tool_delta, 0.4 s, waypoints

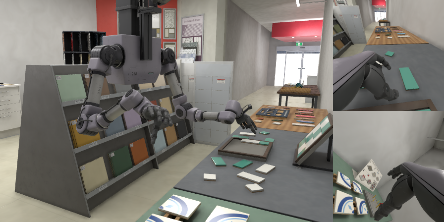R -21 242 916, 4 61 -79, 45 -72 -53, 96, tips 15 -12 123, 26 105 124, 5 106 125, -16 106 122, -40 102 103. L 523 397 1556, 57 81 -15, -29 2 -96, 40, tips 15 -9 124, 24 -84 126, 5 -44 74, -11 -40 66, -27 -38 60. Base. Camera 467, 0 18 98, 100 -1 0

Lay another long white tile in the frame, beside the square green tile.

R500500500500500500500 L437353476496498487501t500500500i500500500m500500500r500500500l500500500 B500500500
